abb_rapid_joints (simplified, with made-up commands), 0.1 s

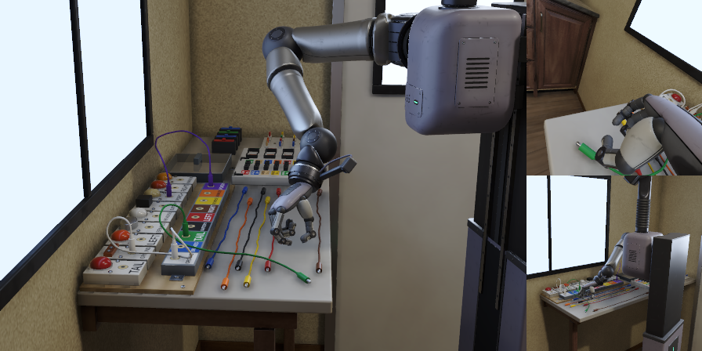R joints 88 37 50 129 5 43 -57, 345 54 60, -12 39 -91, 92 38 4, 10, tips 14 24 91, 14 56 91, 5 36 62, -8 34 56. Torso joints 829. Base. Camera 586 1248 543, -14 -95 -28, -99 15 0
MoveAbsJ [87.8,36.9,49.9,129.2,4.8,42.8,-57.5], v10, fine, tool0;
g_MoveTo 9.8;
Set_thumb [14.5,23.6,90.6];
Set_index [14.4,55.6,91.4];
Set_middle [5.5,36.5,62.3];
Set_ring [-8.2,33.6,55.7];
Set_torso [828.8];
Set_base [0.0,0.0,0.0];

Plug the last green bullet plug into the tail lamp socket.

MoveAbsJ [76.0,37.0,53.3,123.4,-3.6,39.7,-51.6], v500, fine, tool0;
g_MoveTo 10.0;
Set_thumb [14.4,23.1,90.8];
Set_index [14.3,55.4,91.3];
Set_middle [5.4,36.7,62.1];
Set_ring [-8.2,33.6,55.6];
